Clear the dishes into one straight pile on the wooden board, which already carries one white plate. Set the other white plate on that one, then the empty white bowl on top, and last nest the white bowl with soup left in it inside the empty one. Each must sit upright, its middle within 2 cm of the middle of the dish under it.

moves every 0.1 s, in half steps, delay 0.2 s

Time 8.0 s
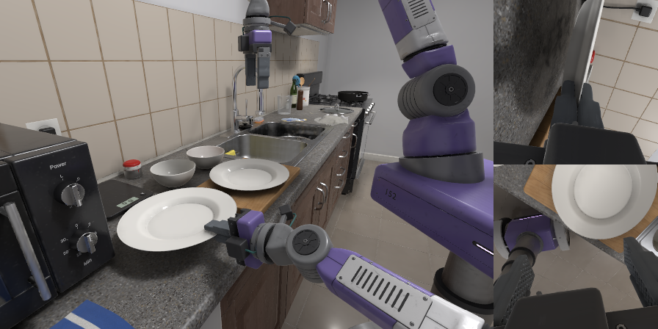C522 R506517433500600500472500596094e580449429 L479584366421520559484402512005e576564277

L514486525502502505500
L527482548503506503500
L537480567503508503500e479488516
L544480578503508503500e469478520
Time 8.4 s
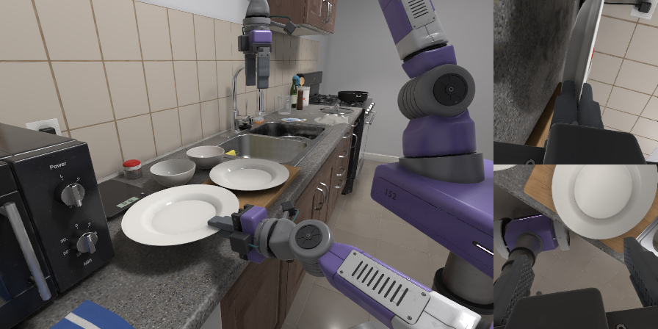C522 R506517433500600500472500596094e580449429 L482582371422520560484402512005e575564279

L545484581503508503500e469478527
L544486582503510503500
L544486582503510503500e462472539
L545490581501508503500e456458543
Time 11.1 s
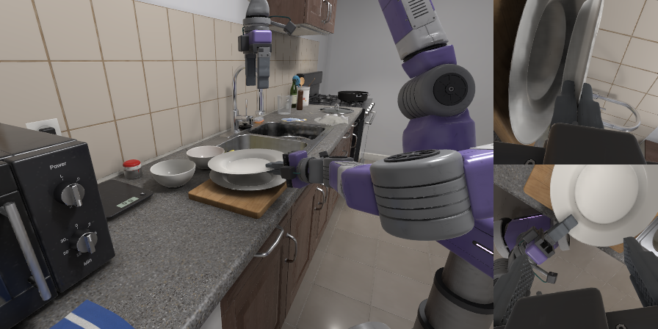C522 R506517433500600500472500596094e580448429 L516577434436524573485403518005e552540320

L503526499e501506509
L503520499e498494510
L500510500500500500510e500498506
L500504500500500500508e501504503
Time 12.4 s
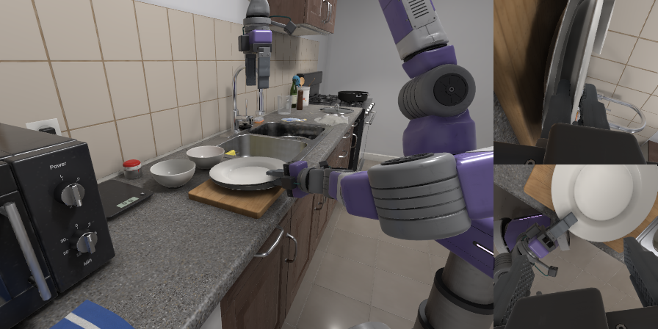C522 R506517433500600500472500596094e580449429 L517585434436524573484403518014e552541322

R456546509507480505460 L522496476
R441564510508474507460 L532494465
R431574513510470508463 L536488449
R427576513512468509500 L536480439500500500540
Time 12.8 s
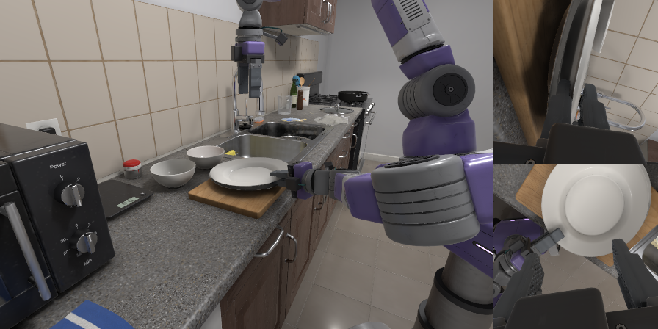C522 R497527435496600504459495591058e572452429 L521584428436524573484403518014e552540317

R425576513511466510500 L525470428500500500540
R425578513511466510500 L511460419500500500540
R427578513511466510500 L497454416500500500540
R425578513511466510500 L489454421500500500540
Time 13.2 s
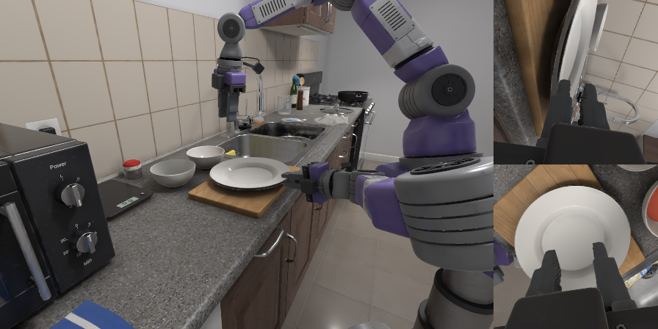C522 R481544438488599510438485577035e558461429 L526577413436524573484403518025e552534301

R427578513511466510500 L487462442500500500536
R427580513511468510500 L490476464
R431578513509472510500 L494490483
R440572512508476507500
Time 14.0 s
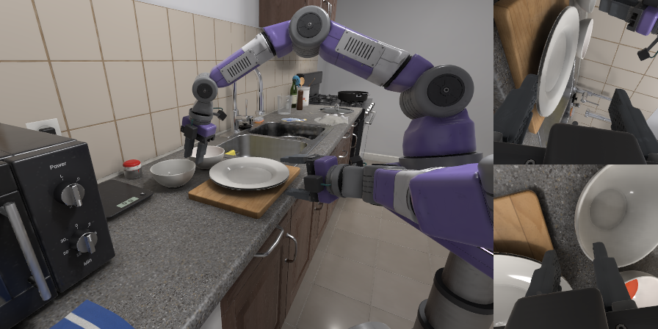C522 R455574443474595515417470547035e538487429 L524568399436524573484403518075e556525287

hold
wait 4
L500502500
hold
hold
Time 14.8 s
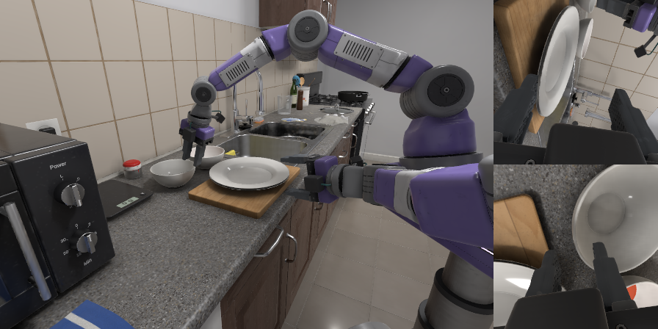C522 R454575443473595515417469546035e538487429 L524568399436524573484403518075e556525287

hold
R494514504
R489530507
R486546508
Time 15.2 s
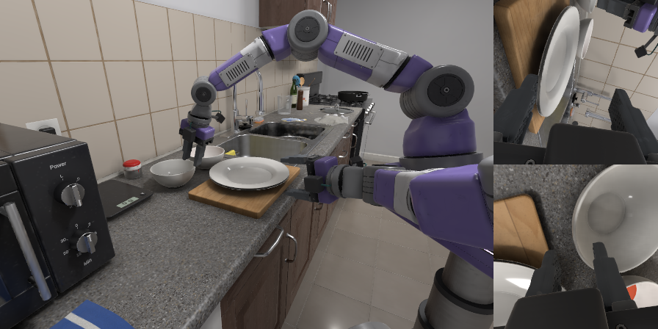C522 R454576443473595515417469546035e537489429 L524569399436524573484403518075e556525287

R486550510500500500464
R489540507
R492524504
R497512501
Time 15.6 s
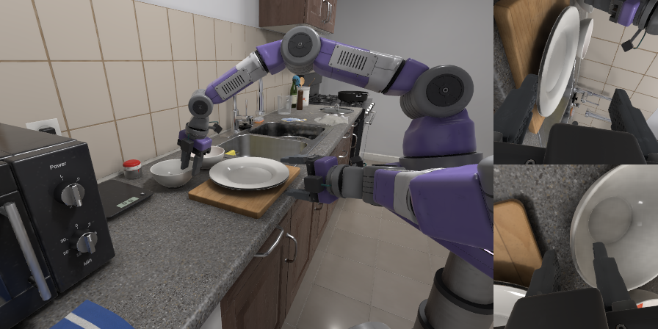C522 R451586445473595515417470546035e534497429 L524569399436524573484403518075e556525287

R500504500
hold
hold
hold
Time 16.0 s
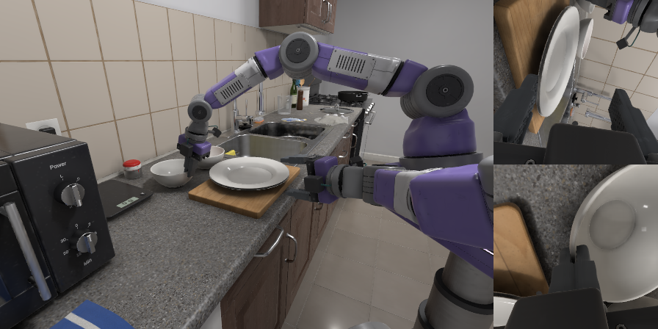C522 R451587445473595515417469546004e533499429 L524569399436524573484403518075e556525287

hold
R499486502
R499470502
R497448501
R499434497
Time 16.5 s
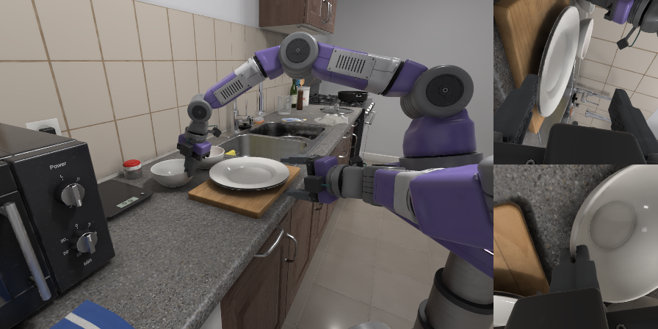C522 R451586446474595515417470546004e534497430 L524569399436524573484403518075e556525287

R498440499
R498460499
R498482499
hold
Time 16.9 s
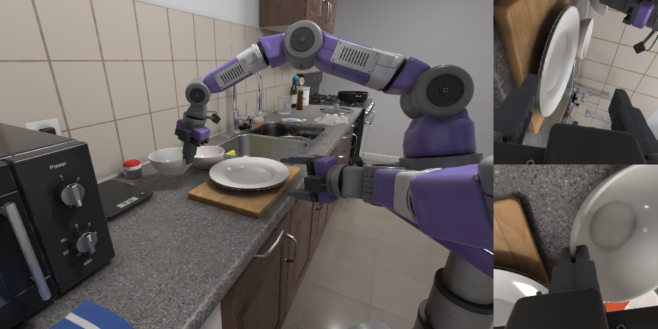C522 R451574445474595515417470546004e536492429 L524569399436524573484403518075e556525287

R500498500501500503500
hold
hold
R513496500
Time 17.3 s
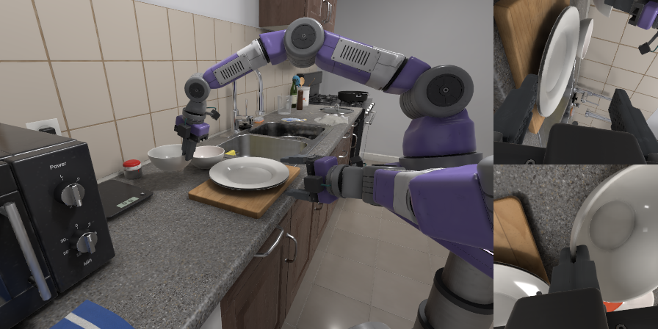C522 R450573445473595515417470546004e536491429 L524569399436524573484403518075e556525287

R530492500
R553490500
R573490497
R584490497
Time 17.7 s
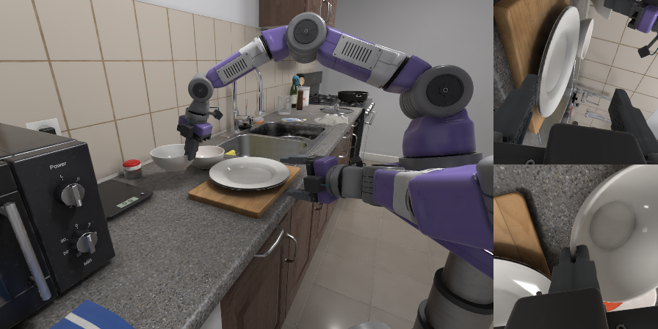C522 R455572445473595515417469546004e540484431 L524569399436524573484403518075e556525287

R588492498
R591496497
R591496497
R588496498
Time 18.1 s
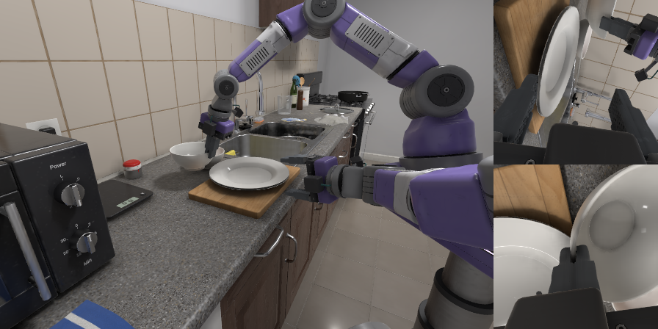C522 R474571445473595515417469546004e551469432 L524569399436524573484403518075e556525287

R588498498
R589500497
R590500499
R586500498
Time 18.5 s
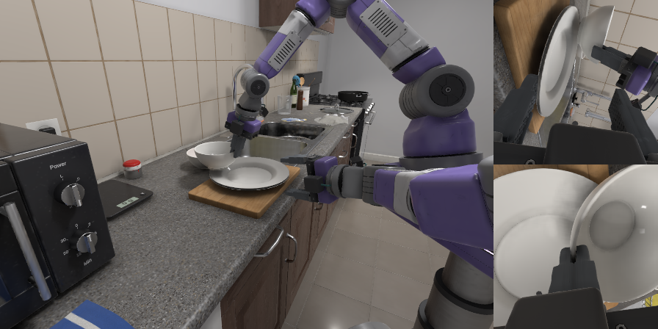C522 R494571444473595515417469546004e562459431 L524569399436524573484403518075e556525287

R578500497
R558500498
R536500501
R516500502502500501500
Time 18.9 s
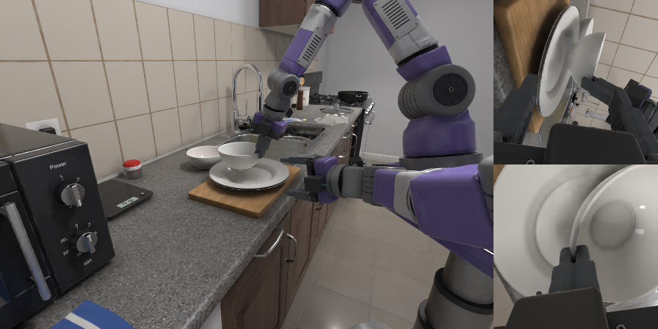C522 R512571444473595515417469546004e571453430 L524569399436524573484403518075e556525287

R504498501
hold
hold
hold
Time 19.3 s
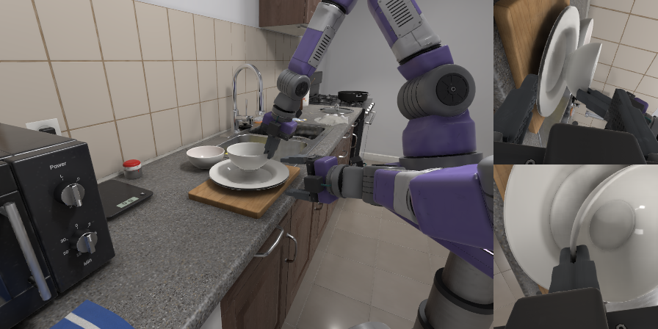C522 R515572444473595515417469546004e571453429 L524569399436524573484403518075e556525287

hold
R497494503
hold
hold
hold
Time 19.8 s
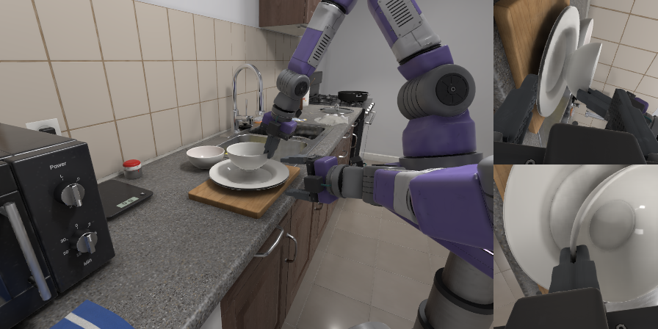C522 R515571444473595515417469546004e572453430 L524569399436524573484403518075e556525287

R499506502
R500518500
R498526499
R497526501
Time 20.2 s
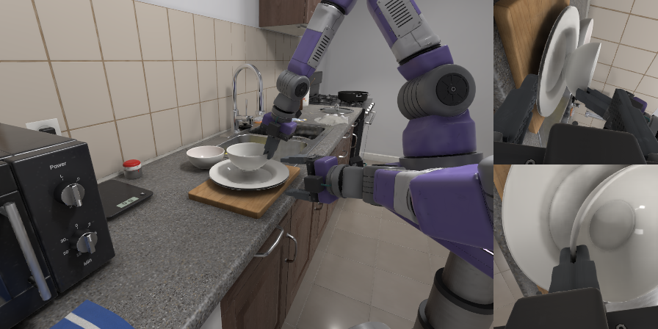C522 R515574444473595515417469546004e569454429 L524569399436524573484403518075e556525287

R497518501
R499510502500500500520
R499504502
Re501500503
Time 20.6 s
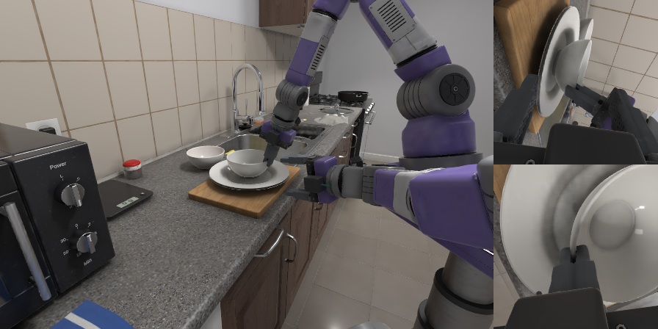C522 R515579444473595515417470546004e564456426 L524569399436524573484403518075e556525287

hold
hold
hold
hold
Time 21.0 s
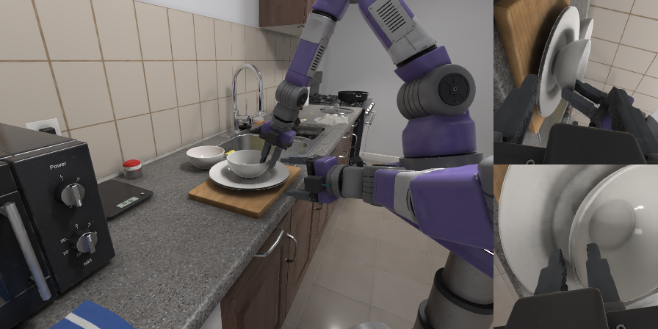C522 R515579444473595515417469546024e564456427 L524569399436524573484403518075e556525287

hold
hold
hold
R501502498
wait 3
R504490500
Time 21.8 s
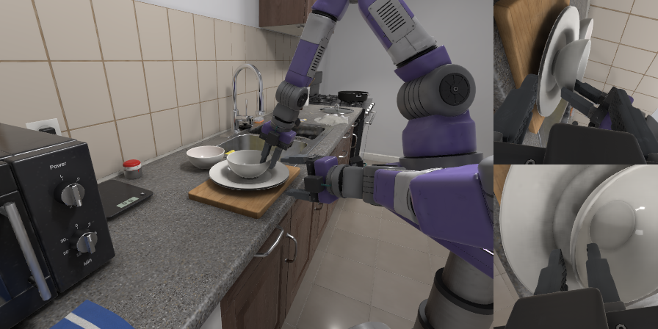C522 R515579444473595515417469546024e563456426 L524569399436524573484403518075e556525287

R505480498500500500512
R499470502500504500500
R486462508500510500500
R463466518500518500500
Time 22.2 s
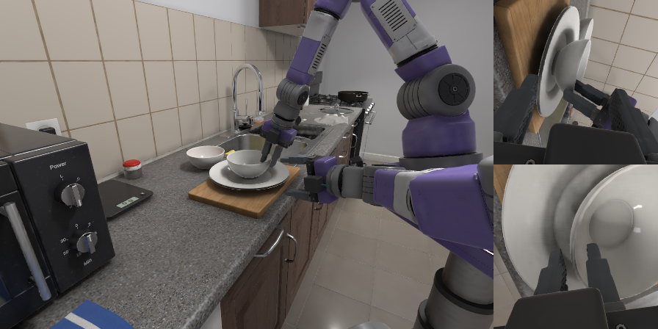C522 R516576443473595515417469546024e568454429 L524569399436524573484403518075e556525287

R442476530500526500500
R429486536500532500500
R422492539500534500500
R421494541500532500500
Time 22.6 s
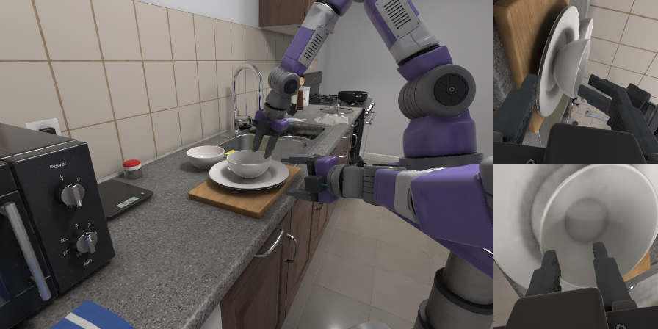C522 R506569449476595519426469559036e566456431 L524569399436524573484403518075e556525287

R423496542500532500500
R423498542502534501500
R423500542502534501500
R423504542502534501500
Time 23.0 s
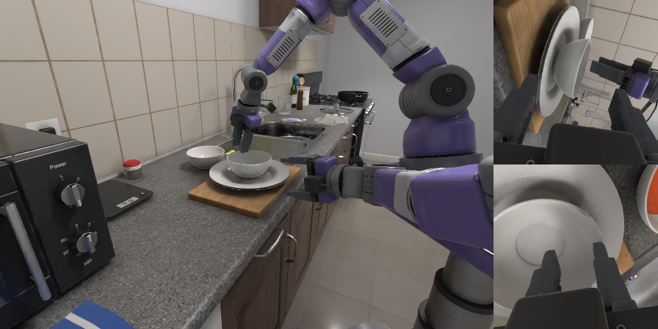C522 R489568458482595524443470577036e554466431 L524569399436524573484403518075e556525287

R424510544501532503500
R429518542501528503500
R439524539500524500500
R457524529500516500500
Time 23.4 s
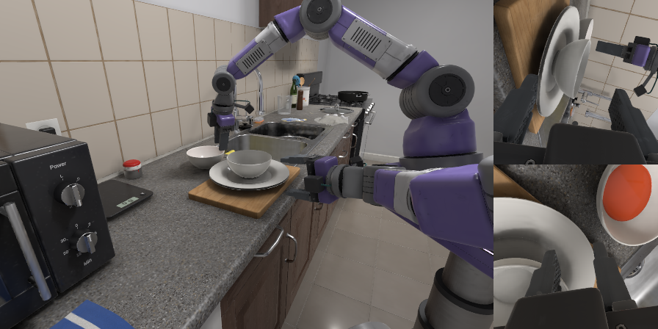C522 R472570467489595529465469588036e541483431 L524569399436524573484403518075e556525287

R474520518
R486510508501502503500
R497502503
hold
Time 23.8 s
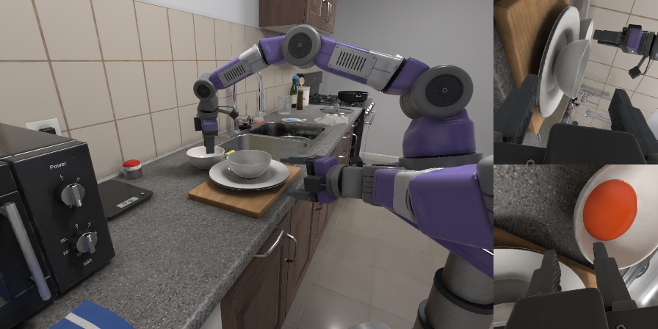C522 R464575472492595529473470592036e536496432 L524569399436524573484403518075e556525287

hold
hold
hold
R498514506
R496530511
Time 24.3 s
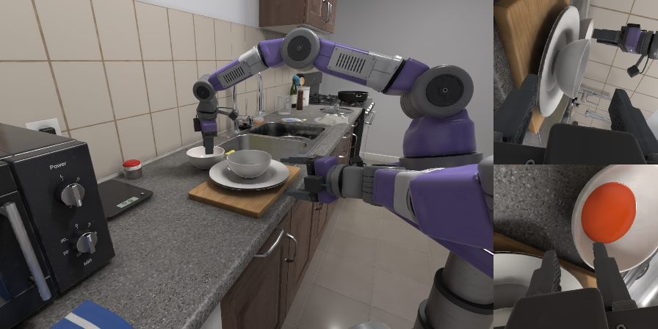C522 R464575473492595530474469592036e536495432 L524569399436524573484403518075e556525287

R494546515
R494550517500500500464
R495542513
R497526508
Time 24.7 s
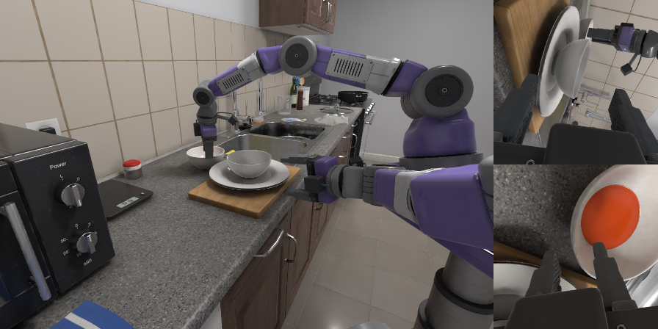C522 R463582475492595529474469592036e534504434 L524569399436524573484403518075e556525287

hold
R499502502
hold
hold
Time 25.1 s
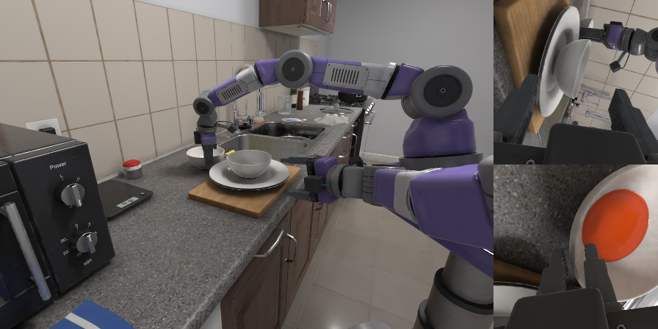C522 R462587477492595530474469592006e533507434 L524569399436524573484403518075e556525287

hold
hold
R500484500
R500466500
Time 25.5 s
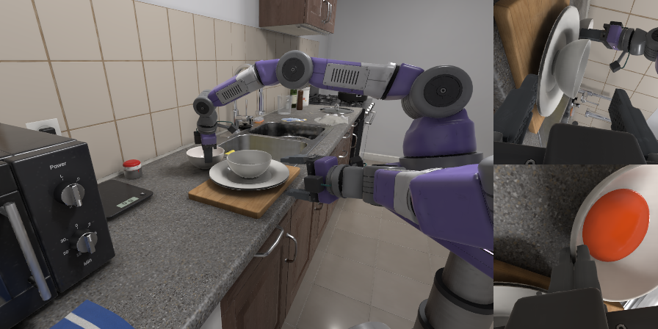C522 R462587477492595529474469592005e533507434 L524569399436524573484403518075e556525287

R497438501
R500420500504500501500
R500430500
R500452500
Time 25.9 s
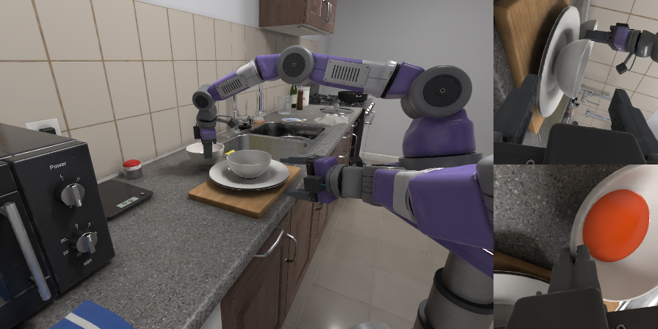C522 R462578477492595529474470592005e535500434 L524569399436524573484403518075e556525287

R497476501
hold
hold
hold
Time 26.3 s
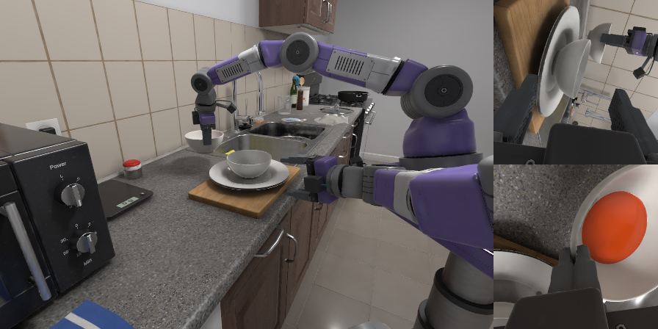C522 R462570477492595529474470592005e535498434 L524569399436524573484403518075e556525287

R507492494
R516486485
R529478472
R542472460
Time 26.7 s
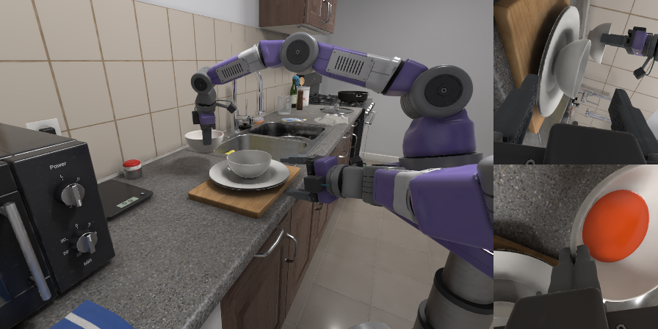C522 R463569476492595529474470592005e537493433 L524569399436524573484403518075e556525287

R553468449502500501500
R561468444
R565472439
R567476440
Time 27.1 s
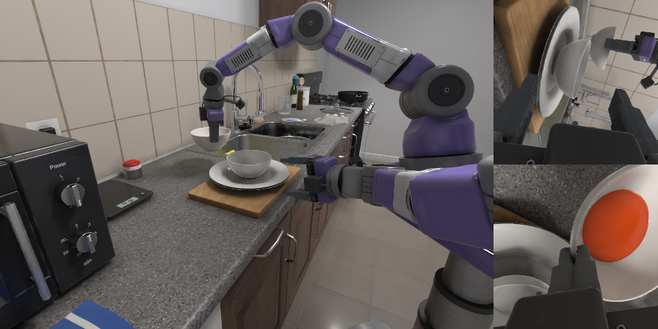C522 R473564466491595530474469591005e545475429 L524569399436524573484403518075e556525287

R566478437
R566482437
R566490437
R565496439
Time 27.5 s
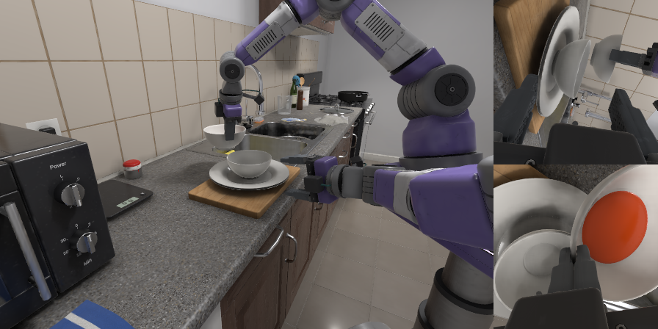C522 R488559452491595530474469591005e556461424 L524569399436524573484403518075e556525287

R559500445
R549504454
R535506468
R520504480
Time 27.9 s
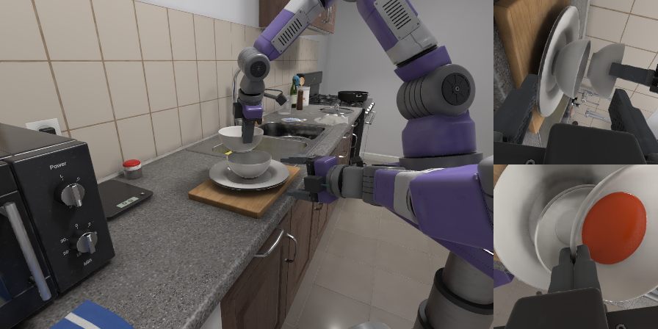C522 R502559440491595530474469591005e564454421 L524569399436524573484403518075e556525287

R510500491
hold
hold
hold
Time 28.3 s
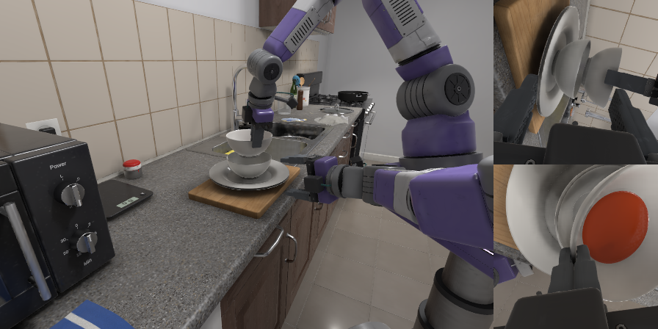C522 R506560436492595530474469592005e566453421 L524569399436524573484403518075e556525287

R500508500
R500520500
R500532500
R500540500
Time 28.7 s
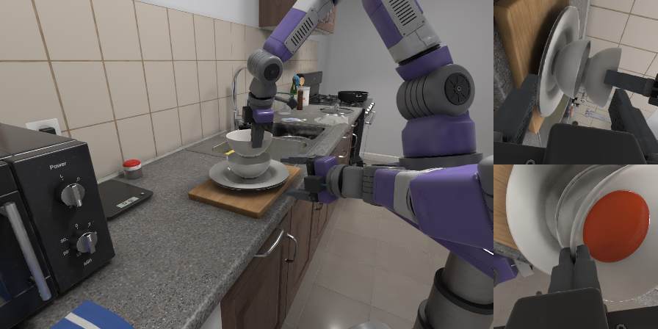C522 R506561436492595529474469592005e564454420 L524569399436524573484403518075e556525287

R500538500
R500530500
R500520500
R502514501500500500519
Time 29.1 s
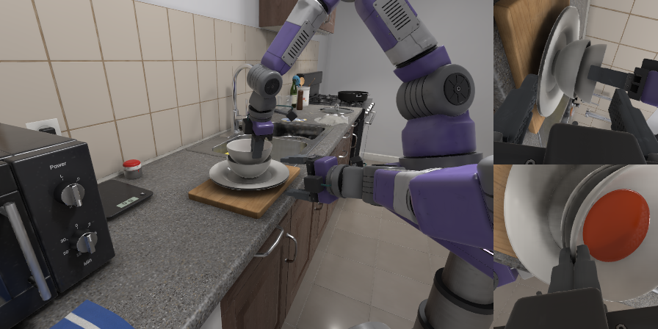C522 R506570436492595529474469592005e558457419 L524569399436524573484403518075e556525287

hold
hold
hold
hold
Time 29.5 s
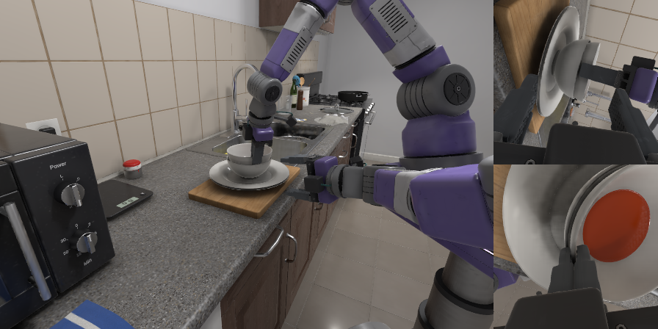C522 R506572436492595529474470592004e557458418 L524569399436524573484403518075e556525287

hold
hold
hold
R499492497
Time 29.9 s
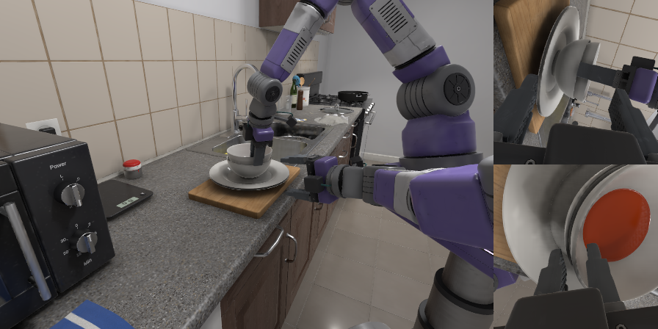C522 R506573436492595529474469592024e557458418 L524569399436524573484403518075e556525287

R500480494
R502460488
R506442483500500500540
R506428479500500500540
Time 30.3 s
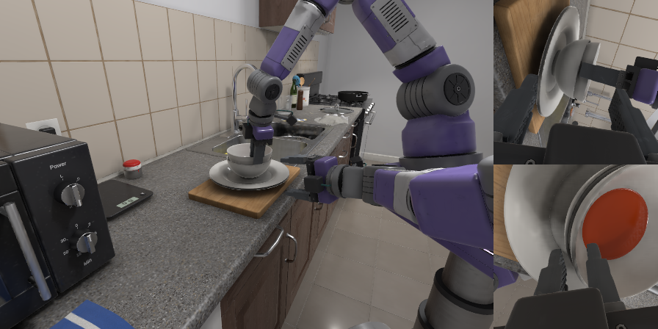C522 R506569435492595530474469592024e560456419 L524569399436524573484403518075e556525287

R506420477500500500540
R506420479500500500540
R505424481500500500540
R505442487
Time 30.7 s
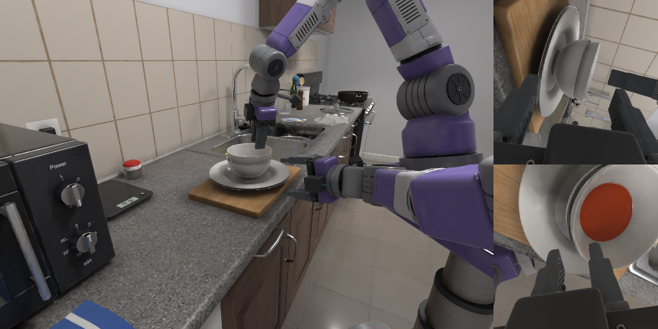C522 R507553430491595529474469592042e572450421 L524569399436524573484403518075e556525287

R503464491
R500484496501500498500
hold
hold
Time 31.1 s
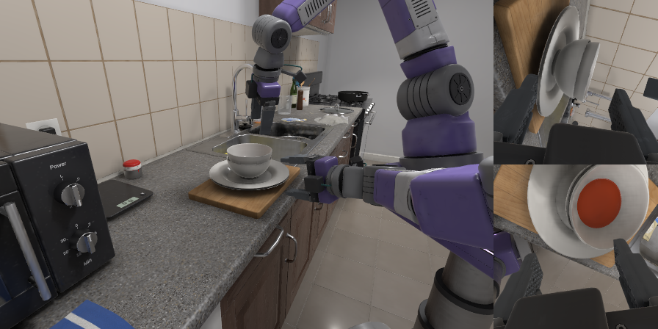C522 R508542427491595529474469592075e577448422 L524569399436524573484403518075e556525287

R500500500
hold
hold
hold
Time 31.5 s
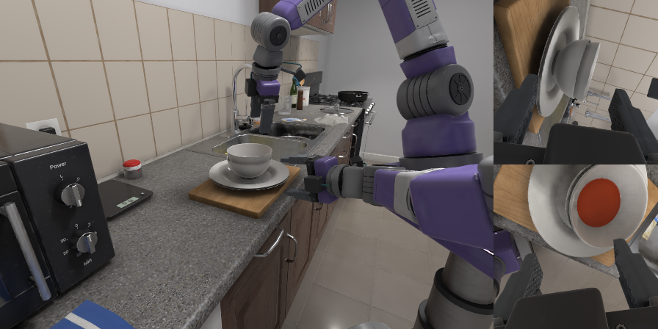C522 R508542427492595530474469591075e576448422 L524569399436524573484403518075e556525287

hold
hold
hold
hold
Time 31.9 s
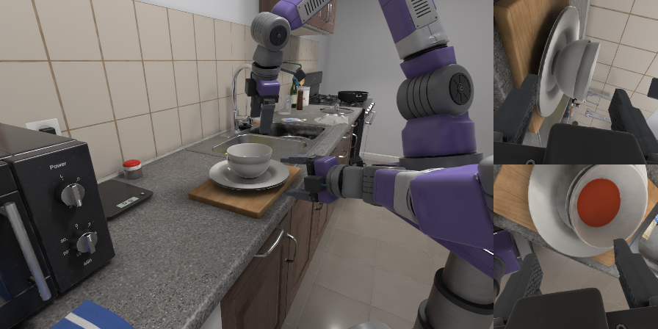C522 R508541427492595530474469591075e576448422 L524569399436524573484403518075e556525287

hold
hold
hold
hold
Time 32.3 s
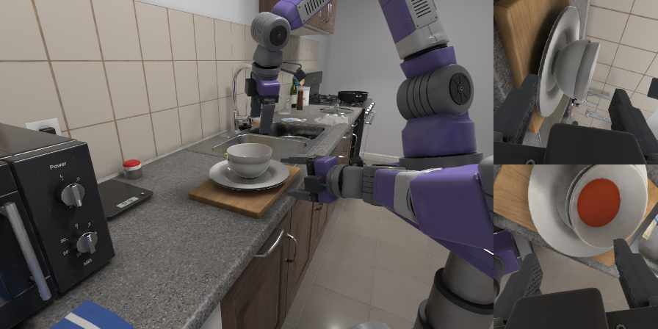C522 R508541427492595530474469591075e576448422 L524569399436524573484403518075e556525287

done
